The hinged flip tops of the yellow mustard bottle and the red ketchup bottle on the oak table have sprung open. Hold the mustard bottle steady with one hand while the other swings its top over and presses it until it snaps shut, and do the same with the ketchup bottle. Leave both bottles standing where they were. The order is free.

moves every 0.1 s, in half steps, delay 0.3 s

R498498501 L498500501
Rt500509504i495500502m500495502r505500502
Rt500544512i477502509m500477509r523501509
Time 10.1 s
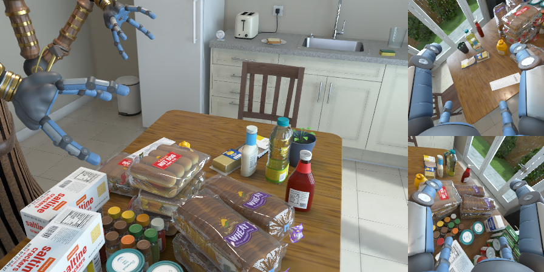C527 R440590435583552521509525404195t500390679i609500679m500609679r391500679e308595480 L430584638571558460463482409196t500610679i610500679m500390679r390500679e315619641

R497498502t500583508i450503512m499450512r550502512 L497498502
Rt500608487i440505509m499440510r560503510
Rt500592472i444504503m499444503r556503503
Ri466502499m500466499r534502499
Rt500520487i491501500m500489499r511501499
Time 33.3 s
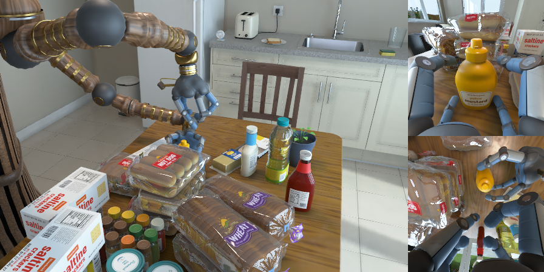C527 R495636534514598487592492539015t500500679i534500632m500535632r466500632e436538454 L482682549496514401429430493149t500582678i580500679m500414679r415501679e384650641

R553472448513528483500e471510471 L501416525521492492500t500501500m500502500r502500500
R557476450514526485500e474516471 L503412524529490490500m500503500
R558476449516526484500e479520476 L508408521531490489500m500503500
R558478452516526484500e483520480 L515406514531490489500m500503500
R560482455516526484500e487524482 L519408505532490488500
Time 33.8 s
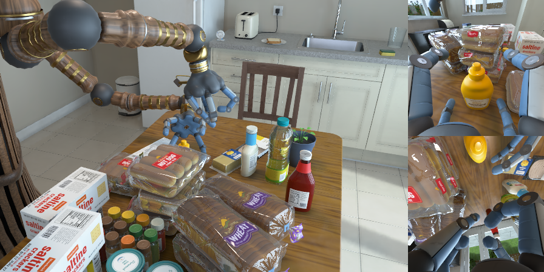C527 R511628520527596493596474511015t500500679i534500632m500535632r466500632e427538445 L483663555502528404426436479172t500594679i593500679m500403679r405500679e381653650

R562482456517526485500e495530487 L523410496533490490500
R564484460517524485500e498532489 L530412487533492490500
R566488463519524484500e506536494 L532416479533492490500
R569494468520524486500e510540497 L536420470533492490500
R572502476520524486500e518544503 L541426464533492490500
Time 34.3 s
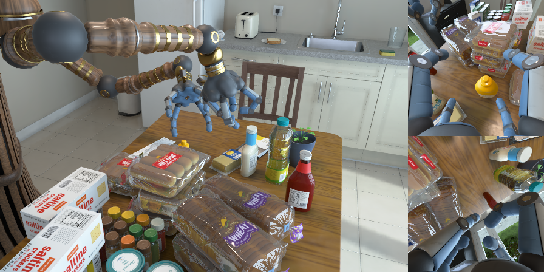C527 R530622507538592500591462482015t500500679i534500632m500535632r466500632e423544440 L489639557516556419424454454169t500594679i593500679m500406679r406500679e393639654

R572510488520524486500e527548510 L543434456533490490500
R570520500522524487500e531554514 L544440448533490490500
R564532511522524487500e534560517 L547450442534492491500
R554542521521522488500e533558520 L548464439533492492500
R539544523517518490500 L542486445530494492500
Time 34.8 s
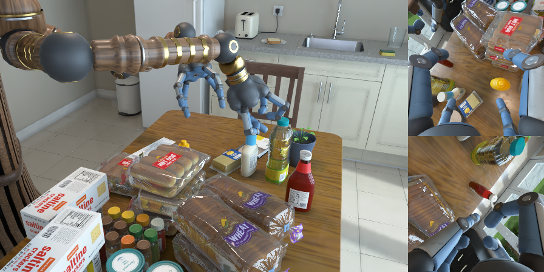C527 R551623500550587507578459453015t500500679i534500632m500535632r466500632e427556441 L502620547527577442426479437169t500594679i593500679m500406679r406500679e411610643

R527538521515514491500 L532504456525494492500
R517530518512510493500 L519516473518494494500
R509520511508508493500 L508522486511496496500
R501510509 L501516497506500499500
L497504502502500499500
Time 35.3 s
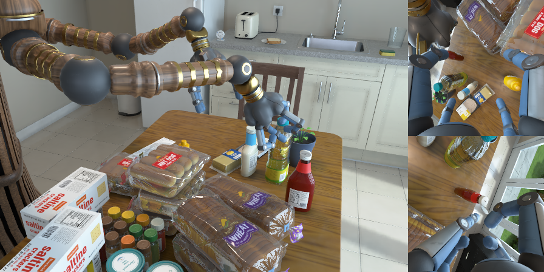C527 R564634504558580513565464433015t500500679i534500632m500535632r466500632e432569444 L515615533535588468429502430169t500594679i593500679m500406679r406500679e416588621

R497496502500500500500
L496500500
hold
hold
R497498502
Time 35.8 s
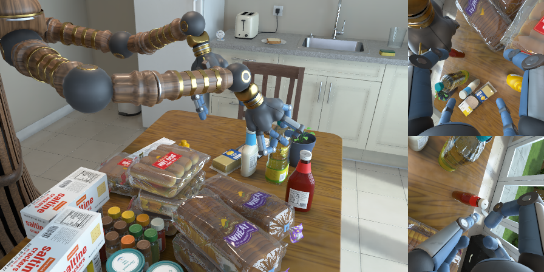C527 R565637506560579513562464431015t500500679i534500632m500535632r466500632e432571444 L516618533536589472430506429169t500594679i593500679m500406679r406500679e415588619

hold
R496496500 L496500500
R497496499
hold
hold
hold
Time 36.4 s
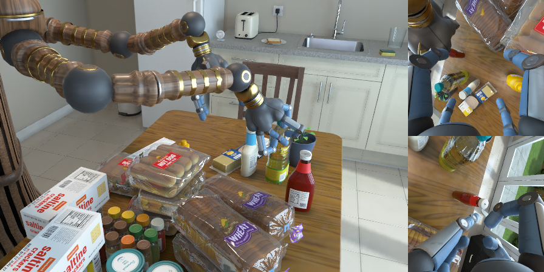C527 R565637505560579513562464431015t500500679i534500632m500535632r466500632e432571444 L516618532536589472430506429169t500594679i593500679m500406679r406500679e415588619

Lt500491503i496499502m500505502r505499502
Lt500458509i480498508m500517507r517498507
Lt500427505i457496511m499537511r538497511
Lt500407488i444496507m499555508r555497508
Lt500419473i454496503m499546504r546498504
Li475498500r532499499
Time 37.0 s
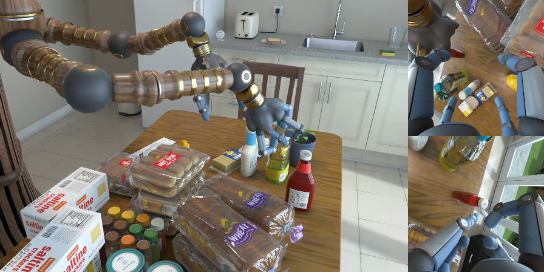C527 R565637505560579513562464431015t500500679i534500632m500535632r466500632e432571444 L516618532536589472430506429115t500555688i577498687m500420686r420499686e415588619

Lt500474482i493499500r511500499
Lt500494496i496500498m500507498r505500498
Lt500504503i493502488m500510487r506501488
Lt500521515i491504466m501511466r508502467
Lt500529518i503505449m501498449r497503449
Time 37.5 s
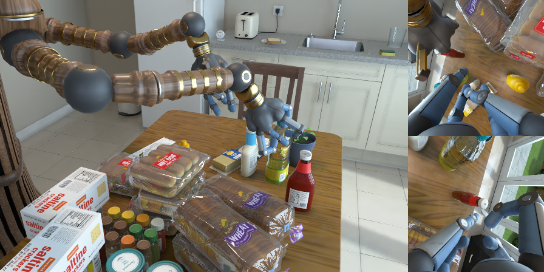C527 R565637505560579513562464431015t500500679i534500632m500535632r466500632e432571444 L516618532536589472430506429000t500473661i534495690m499465690r466497689e415588619

Lt500523515i511503456m501496453r490502456
Lt500515509i511501479m500500467r489501479
Lt500503501i507500496m500496491r493501497
Lt500502501i503500497m500497497r497500497
hold
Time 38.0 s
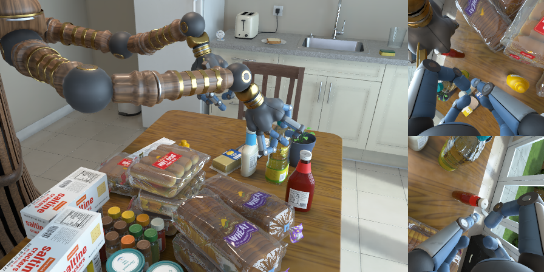C527 R565637505560579513562464431015t500500679i534500632m500535632r466500632e432571444 L516618532536589472430506429011t500498678i532500635m500468635r469500635e415588619

Rt500491504i502500507m500502507r498500507
Rt500460512i516500531m500515530r484500530 Lr500500499
Rt500422509i546500546m500546545r453500545
Rt500411498i567500537m500567537r433500537
Rt500430488m500554517
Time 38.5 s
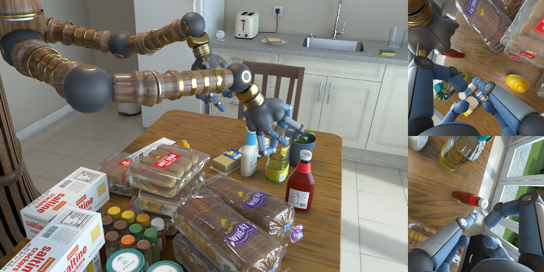C527 R565637505560579513562464431022t500494681i535500636m500536637r465500637e432571444 L516618532536589472430506429015t500500679i534500632m500466632r466500632e415588619

Ri528500502m500528502
Ri513500498m500513498r486500498
hold
Rt500498500
hold
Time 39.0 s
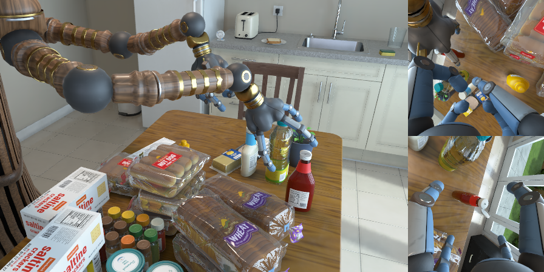C527 R565637505560579513563464431194t500391679i605500680m500605680r395500680e432571444 L516618532536589472430506429016t500500679i535500632m500466632r466500632e415588619

Rt500503500i499500500m500499500r501500500
R497508502t500513500i493500500m500493500r507500500 L497498502
R498526501i488500500m500488500r512500500 L498502501500502500500
R501542502t500510500i489500500m500489500r511500500e511524510 L498506501
R505552501t500506500i489500500m500489500r510500500 L498506501500502500500
